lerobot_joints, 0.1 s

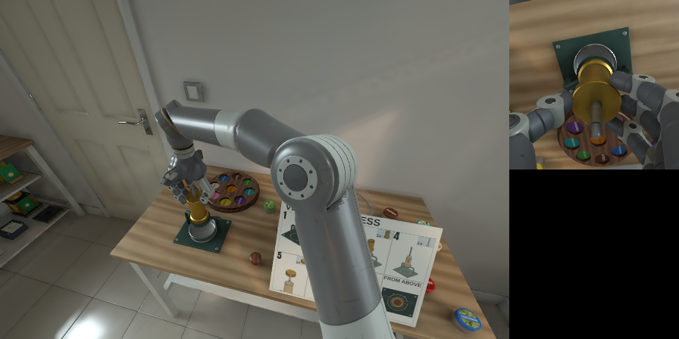R joints -24 34 35 74 -47 94 -41, 488 446 208, -1 0 -100, 32 95 0, 52, tips 0 -36 175, 30 27 176, 0 40 178, -30 27 176. Torso joints 622. Base. Camera 25 169 723, 77 12 -62, 15 -99 0
{"j1.pos": -24.1, "j2.pos": 34.1, "j3.pos": 34.8, "j4.pos": 73.8, "j5.pos": -46.6, "j6.pos": 93.5, "j7.pos": -41.4, "grip.pos": 34, "thumb_x.pos": 0.0, "thumb_y.pos": -36.1, "thumb_z.pos": 175.4, "index_x.pos": 30.3, "index_y.pos": 26.6, "index_z.pos": 176.2, "middle_x.pos": 0.0, "middle_y.pos": 39.6, "middle_z.pos": 178.1, "ring_x.pos": -30.3, "ring_y.pos": 26.7, "ring_z.pos": 176.2, "t1.pos": 622.0, "forward.pos": 0.0, "left.pos": 0.0, "turn_left.pos": 0.0}

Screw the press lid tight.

{"j1.pos": -27.2, "j2.pos": 33.2, "j3.pos": 30.2, "j4.pos": 73.7, "j5.pos": -44.1, "j6.pos": 93.0, "j7.pos": -17.2, "grip.pos": 25, "thumb_x.pos": 0.0, "thumb_y.pos": -16.4, "thumb_z.pos": 170.2, "index_x.pos": 30.3, "index_y.pos": 23.3, "index_z.pos": 175.3, "middle_x.pos": 0.0, "middle_y.pos": 20.9, "middle_z.pos": 174.5, "ring_x.pos": -30.3, "ring_y.pos": 24.6, "ring_z.pos": 175.8, "t1.pos": 622.0, "forward.pos": 0.2, "left.pos": 0.0, "turn_left.pos": 0.0}
